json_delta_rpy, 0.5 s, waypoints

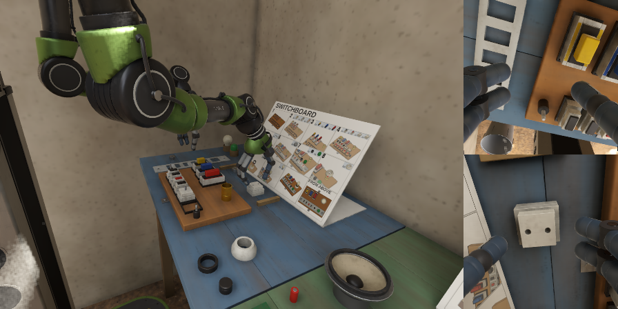R 511 -50 877, -1 0 -100, -100 9 1, 56, tips 0 -37 145, 12 36 146, -12 36 146. L 382 200 937, 0 0 -100, 11 -99 0, 51, tips 0 35 145, 12 -33 147, -12 -33 147. Base. Camera 73 -599 1226, 49 79 -36, 85 -52 3

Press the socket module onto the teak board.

{"right": {"position": {"x": 1.6, "y": -1.7, "z": -18.9}, "rotation": {"roll": -0.2, "pitch": -0.3, "yaw": -0.1}, "thumb": {"thumb_x": 0.0, "thumb_y": 0.2, "thumb_z": -0.4}, "index": {"index_x": 0.0, "index_y": 0.3, "index_z": 0.0}, "middle": {"middle_x": 0.0, "middle_y": 0.3, "middle_z": 0.0}}, "left": {"position": {"x": 0.1, "y": 0.1, "z": -0.1}, "grip": 0.41, "thumb": {"thumb_x": 0.0, "thumb_y": 0.2, "thumb_z": 0.0}, "index": {"index_x": 0.0, "index_y": 0.7, "index_z": -0.1}, "middle": {"middle_x": 0.0, "middle_y": 0.7, "middle_z": -0.1}}, "base": {"forward": 0.2, "left": -0.1, "turn_left": 0.0}}
